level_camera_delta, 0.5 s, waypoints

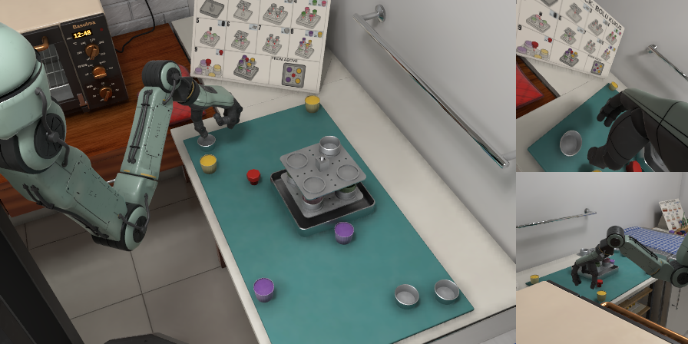R -166 970 1104, 0 100 0, 84 0 55, 54, tips 20 20 149, 31 92 150, 8 93 150, -13 48 79. Camera 1866, -4 72 69, 100 6 0

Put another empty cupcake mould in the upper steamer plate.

R464526516500501500499t500501500i500500500m500500500r500500500
